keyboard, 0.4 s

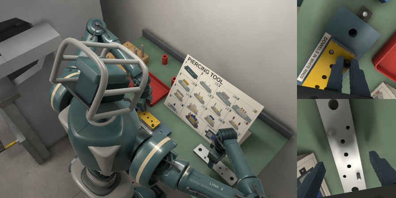R 274 1103 489, 1 100 -1, -75 0 -66, 76. L -50 1090 761, 0 100 0, 44 0 90, 12. Base. Camera 1160, -2 80 60, 100 2 0

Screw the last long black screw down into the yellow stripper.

L> w1 e47 x12
